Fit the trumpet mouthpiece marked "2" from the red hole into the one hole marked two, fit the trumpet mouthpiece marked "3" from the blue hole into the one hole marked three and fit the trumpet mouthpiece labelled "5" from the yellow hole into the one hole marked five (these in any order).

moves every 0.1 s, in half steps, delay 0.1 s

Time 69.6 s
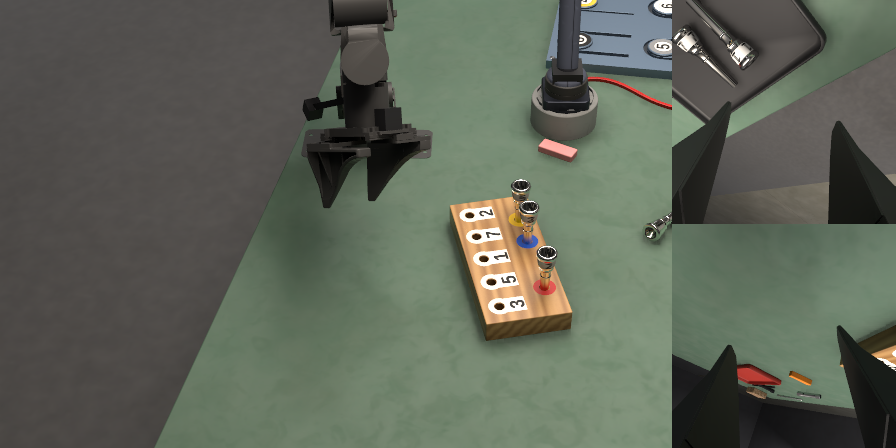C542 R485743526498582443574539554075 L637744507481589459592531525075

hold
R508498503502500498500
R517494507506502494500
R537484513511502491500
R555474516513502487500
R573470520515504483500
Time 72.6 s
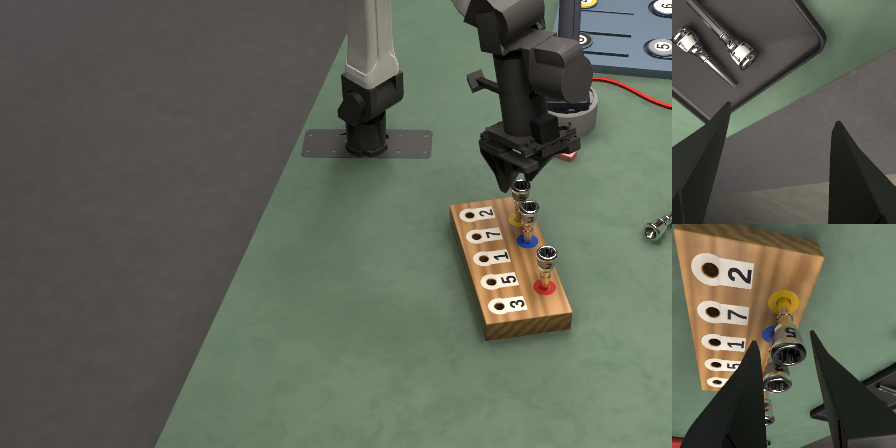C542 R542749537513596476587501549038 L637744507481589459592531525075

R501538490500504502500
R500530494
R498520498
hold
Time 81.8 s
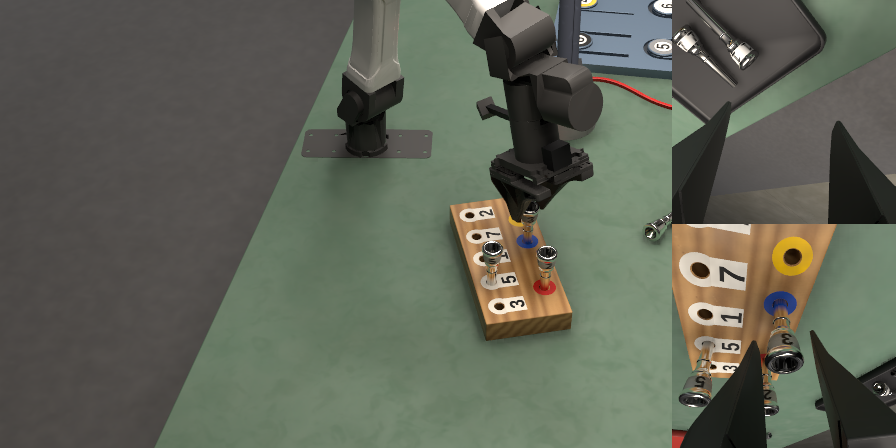C542 R544752525514595473587501549038 L637744507481589459592531525075

R498528494
hold
hold
hold
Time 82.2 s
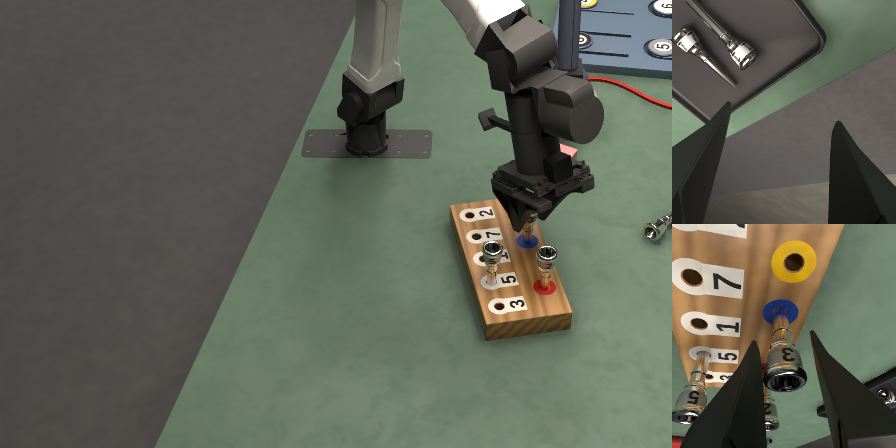C542 R544754524514595473587501549038 L637744507481589459592531525075

R494512500502502502462
hold
R496512500
hold
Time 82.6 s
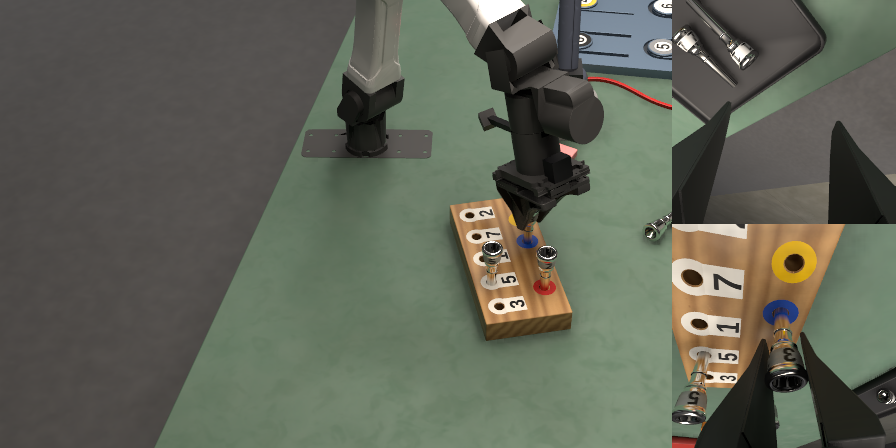C542 R544754524514595473587501549025 L637744507481589459592531525075

hold
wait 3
R498490496500500500500
R500470494496500498500
R500454494
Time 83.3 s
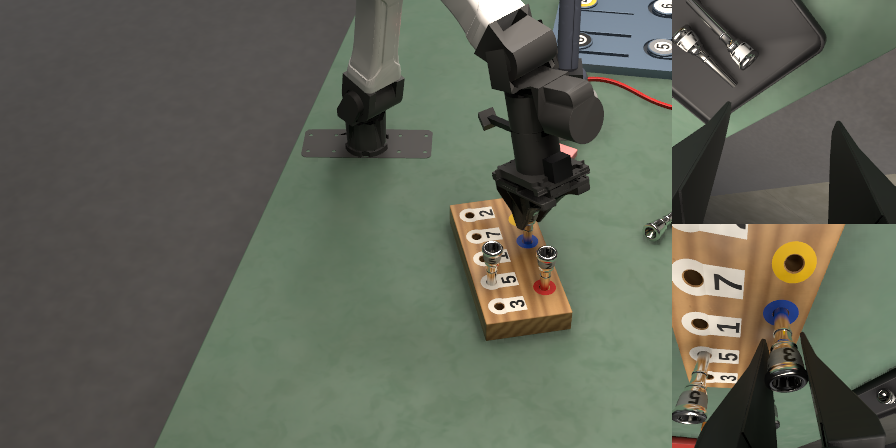C542 R544754525514595473587501549025 L637744507481589459592531525075

R500442496
R500424498496498496500
R498412498496496496500
R497406492498494498500
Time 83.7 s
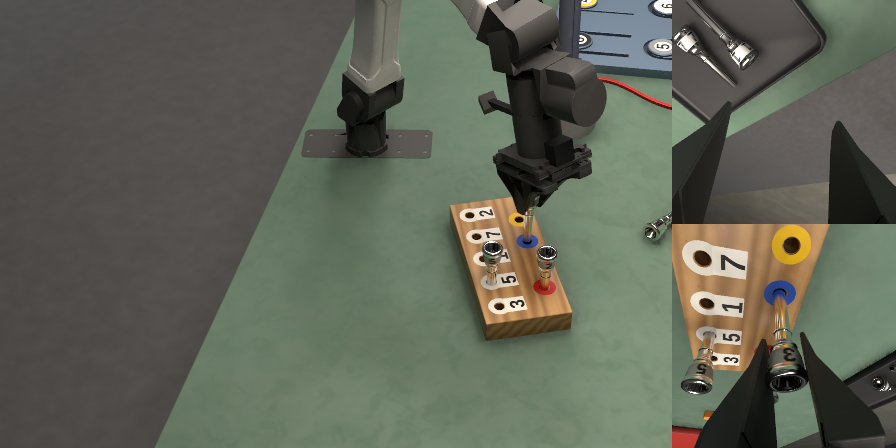C542 R544745525514595474587501549025 L637744507481589459592531525075

R492408477500494498500
R482424450500494498500
R470450427
R461478411502494500500
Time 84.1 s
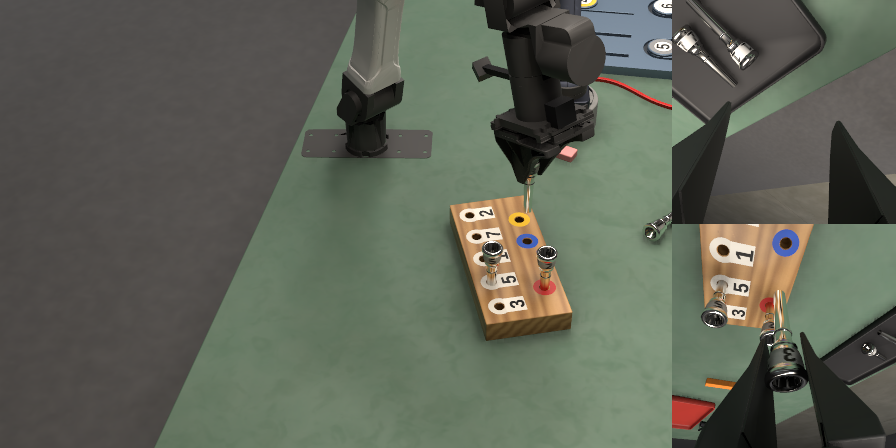C542 R541729516516595473585501552025 L637744507481589459592531525075

R459496406
R465512409498494498500
R470526417496496498500
R479544438498496498500
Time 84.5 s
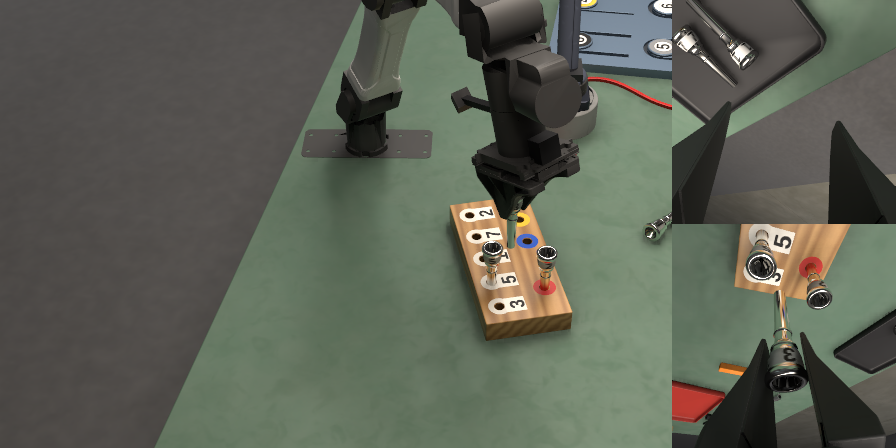C542 R535731501516595474584501555025 L637744507481589459592531525075

R487556461
R494548479
R495536492496498498500
R498522498
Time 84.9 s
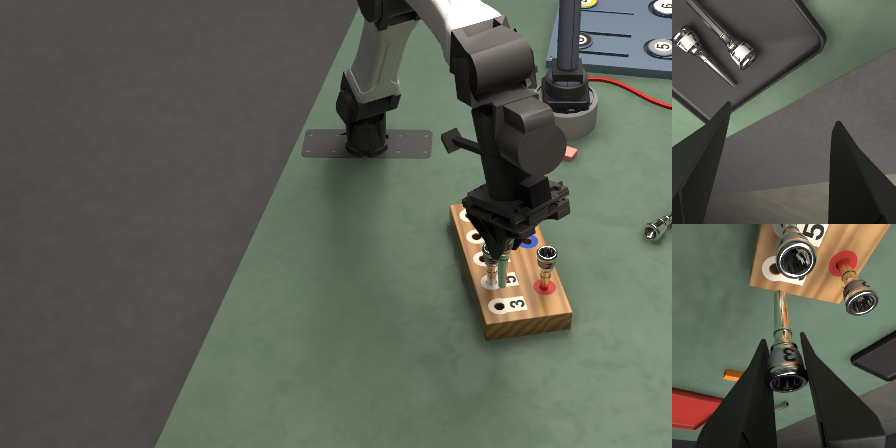C542 R532740495516595474583501556025 L637744507481589459592531525075

R498514500
hold
hold
hold
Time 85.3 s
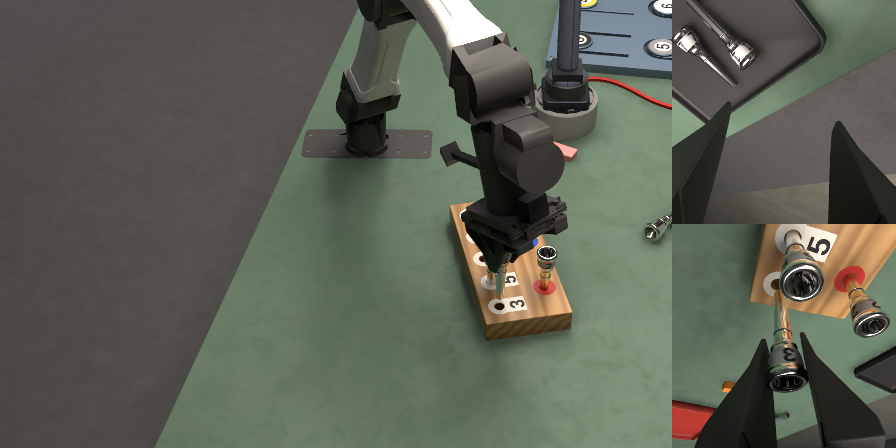C542 R532744495516595475583501556025 L637744507481589459592531525075

R502494496496500498500
R502502496
R500506494
R500508494
R502504496
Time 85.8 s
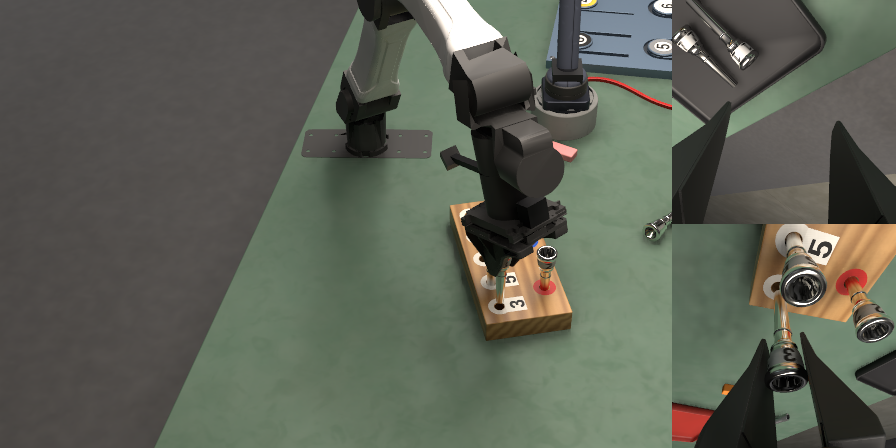C542 R532746495516596475583501556025 L637744507481589459592531525075

R502504496
R500504496
R500504496
R502504496
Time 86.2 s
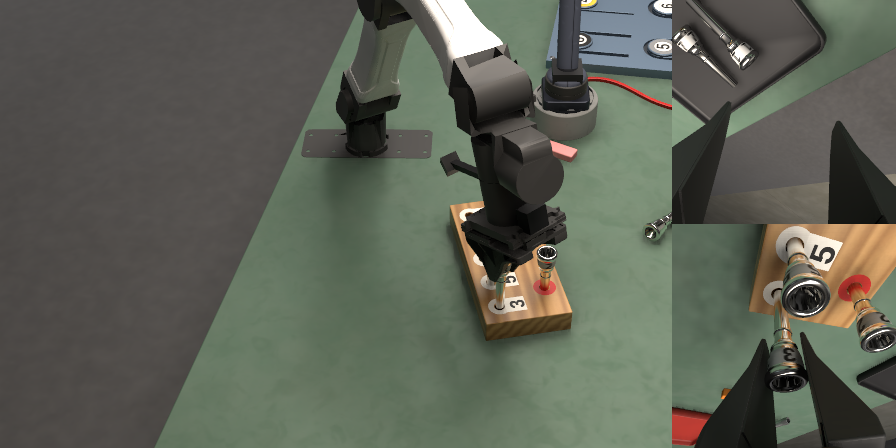C542 R532748495516596475583501556025 L637744507481589459592531525075

R502506496
R500502496
hold
hold
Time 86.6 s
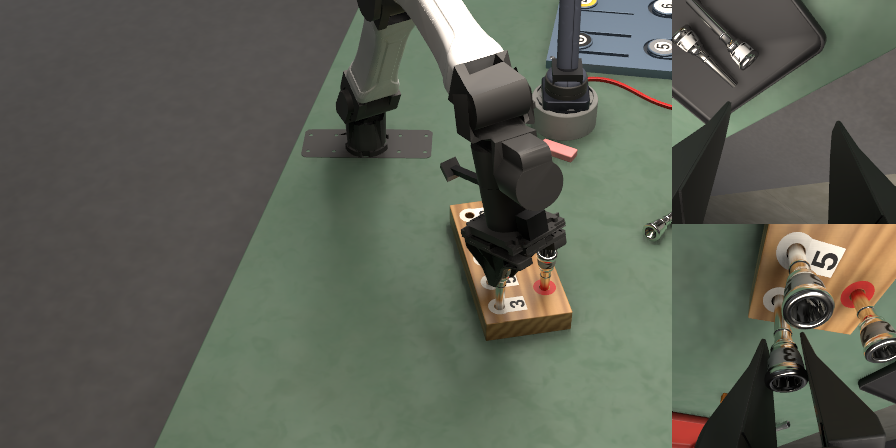C542 R532750495516596475583501556025 L637744507481589459592531525075

hold
R500508496498500498500
R500522496500500498500
R500526496
R500524496
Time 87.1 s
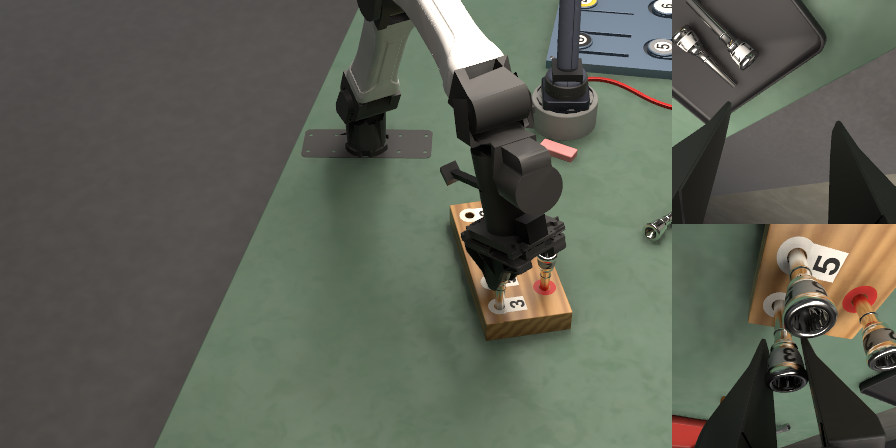C542 R532753495516595475583501556025 L637744507481589459592531525075

R500524496
R500518496502500498500
hold
R500510496
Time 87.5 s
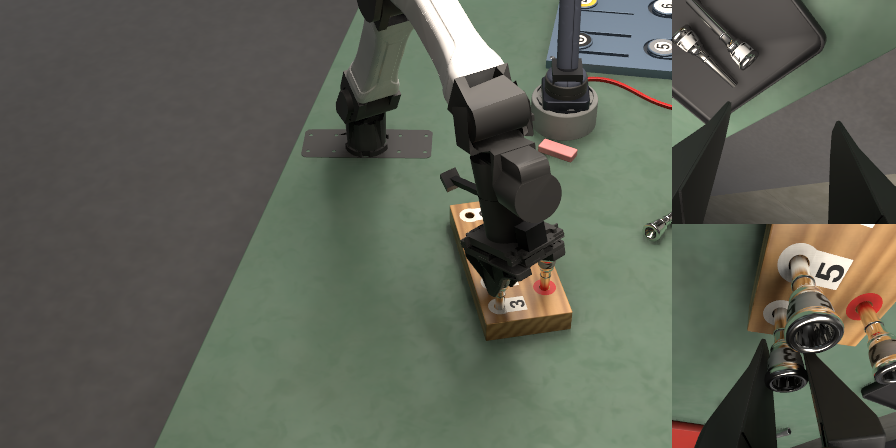C542 R532755495516596475583501556025 L637744507481589459592531525075

hold
hold
R500510496500500498514
hold
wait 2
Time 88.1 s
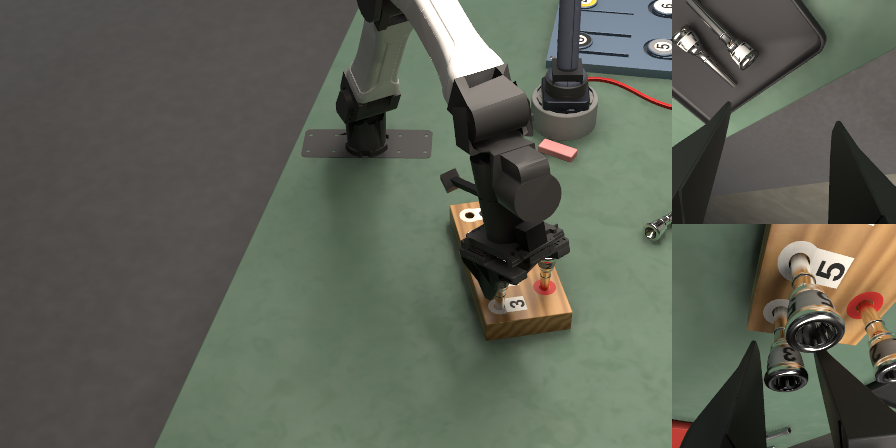C542 R532755495516595475583501556039 L637744507481589459592531525075

hold
hold
hold
hold
